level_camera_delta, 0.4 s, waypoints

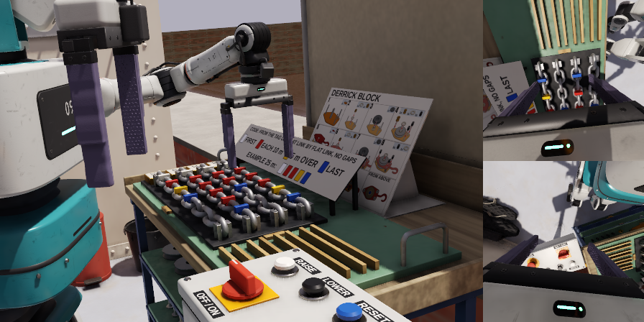R -143 126 572, 0 100 0, 7 0 100, 128. L 22 276 1155, 0 100 0, -91 0 -41, 128. Base. Camera 454, -2 24 97, 100 8 0

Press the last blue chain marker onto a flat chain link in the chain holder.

done
